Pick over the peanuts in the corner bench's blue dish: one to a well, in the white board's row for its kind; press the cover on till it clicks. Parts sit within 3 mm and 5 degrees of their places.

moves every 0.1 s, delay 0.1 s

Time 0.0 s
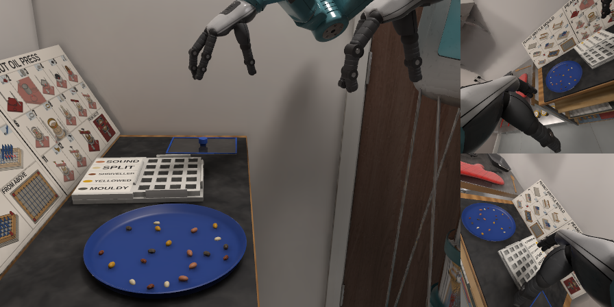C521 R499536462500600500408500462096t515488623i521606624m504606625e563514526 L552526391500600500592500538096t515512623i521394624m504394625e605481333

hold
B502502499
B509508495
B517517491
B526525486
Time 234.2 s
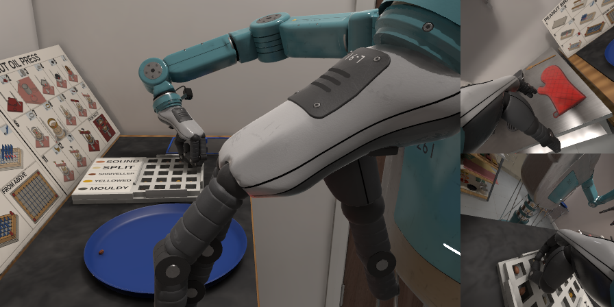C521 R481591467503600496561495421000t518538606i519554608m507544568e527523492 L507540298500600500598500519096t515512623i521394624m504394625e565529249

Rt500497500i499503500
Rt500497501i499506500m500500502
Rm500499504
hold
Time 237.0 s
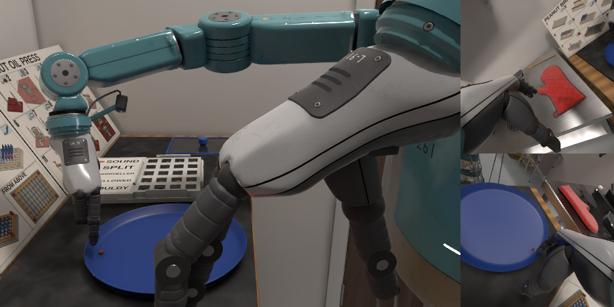C521 R445584399492597524530526408051t515502624i515592625m507543574e500520440 L507540298500600500598500519096t515512623i521394624m504394625e565529249

R500511500
R500507500
R503504501
R505503501
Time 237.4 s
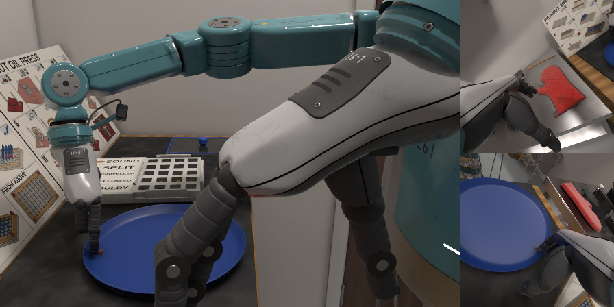C521 R445588399492597524530525408051t515502624i515592625m507543574e500522439 L507540298500600500598500519096t515512623i521394624m504394625e565529249

R506501502
R506500501
R506500501
R506500501
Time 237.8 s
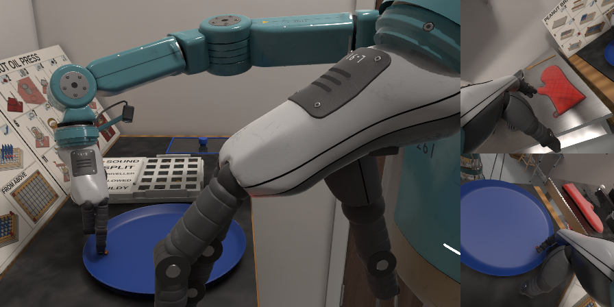C521 R447589399492597524530526408051t515502624i515592625m507543574e500521443 L507540298500600500598500519096t515512623i521394624m504394625e565529249

R506500501
R506500501
R506500501
R506500501
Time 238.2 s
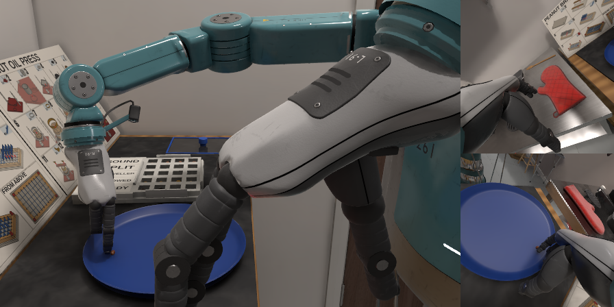C521 R450589400492597524530526408051t515502624i515592625m507543574e500521447 L507540298500600500598500519096t515512623i521394624m504394625e565529249

R506500502
R506500501
R506500501
R506499501
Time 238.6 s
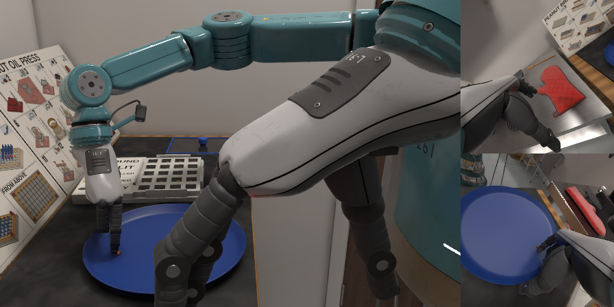C521 R453589400492597524530526408051t515502624i515592625m507543574e501520450 L507540298500600500598500519096t515512623i521394624m504394625e565529249

R503496501e500493502
R499492500t500502500i500498499
R498488499t501505496i500492490
R500487500t501510489i501488483
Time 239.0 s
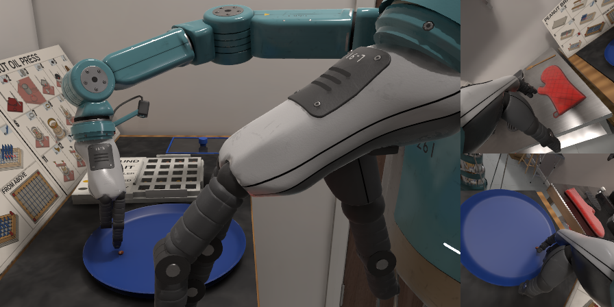C521 R453586400492597524530526408050t515502624i515590625m507543574e501518451 L507540298500600500598500519096t515512623i521394624m504394625e566528249

R500490500t501512483i501489484
R500496500501500500500t500509486i501490491
Rt500510492i501490498
Rt500510497i501489500
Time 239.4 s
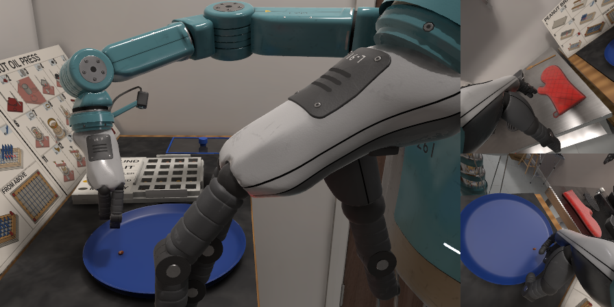C521 R453583400492596525530526408028t516516608i516575608m507543574e501516452 L507540298500600500598500519096t515512623i521394624m504394625e566528249

Rt501511499i501488500
Rt501509500i500495500
Rt501506500i501495500
Rt501505500
